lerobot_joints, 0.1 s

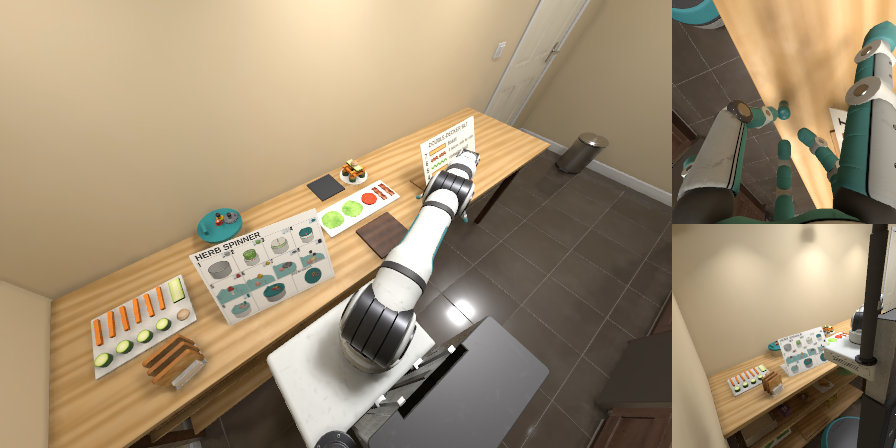R joints 70 75 40 0 65 4, 310 -691 932, 0 1 -100, 26 -96 -1, 36, tips 0 -26 147, 110 -36 132, 16 21 147, -15 21 147, -113 -36 129. Torso joints 800. Base. Camera 2 138 1740, 50 -36 -79, -59 -81 0
{"j1.pos": 70.2, "j2.pos": 75.2, "j3.pos": 39.8, "j4.pos": 0.4, "j5.pos": 65.2, "j6.pos": 4.4, "grip.pos": 23, "thumb_x.pos": 0.0, "thumb_y.pos": -25.9, "thumb_z.pos": 146.8, "index_x.pos": 110.1, "index_y.pos": -35.9, "index_z.pos": 131.7, "middle_x.pos": 15.6, "middle_y.pos": 21.1, "middle_z.pos": 147.2, "ring_x.pos": -15.0, "ring_y.pos": 21.4, "ring_z.pos": 146.8, "little_x.pos": -112.5, "little_y.pos": -36.5, "little_z.pos": 129.4, "t1.pos": 800.3, "forward.pos": 0.0, "left.pos": 0.0, "turn_left.pos": 0.0}

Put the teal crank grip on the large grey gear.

{"j1.pos": 70.0, "j2.pos": 77.7, "j3.pos": 38.4, "j4.pos": -0.1, "j5.pos": 63.9, "j6.pos": 4.8, "grip.pos": 23, "thumb_x.pos": 0.0, "thumb_y.pos": -25.8, "thumb_z.pos": 146.8, "index_x.pos": 113.3, "index_y.pos": -37.0, "index_z.pos": 128.4, "middle_x.pos": 15.6, "middle_y.pos": 21.0, "middle_z.pos": 147.2, "ring_x.pos": -14.8, "ring_y.pos": 21.4, "ring_z.pos": 146.8, "little_x.pos": -112.8, "little_y.pos": -36.6, "little_z.pos": 129.1, "t1.pos": 800.2, "forward.pos": -0.1, "left.pos": 0.1, "turn_left.pos": 0.0}
